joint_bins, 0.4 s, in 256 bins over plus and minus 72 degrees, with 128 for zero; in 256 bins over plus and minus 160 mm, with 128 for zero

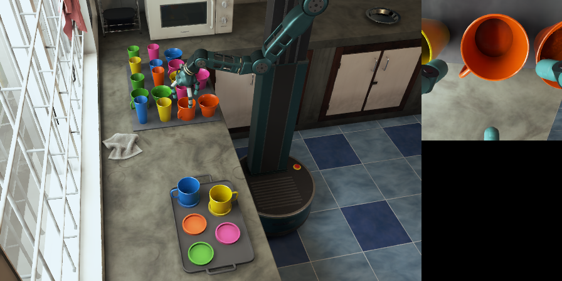R joints 98 26 78 -12 -66 -161, -12 -504 152, 0 0 -100, 43 90 0, 101, tips 0 -59 152, 51 30 152, -51 29 152. Torso joints 812. Base. Camera 1539 -731 1375, -70 16 -69, 20 98 1

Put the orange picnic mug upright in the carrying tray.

128 128 128 128 128 128 176 128 128 128 128 128 128 128 128 128 128 101 128 128
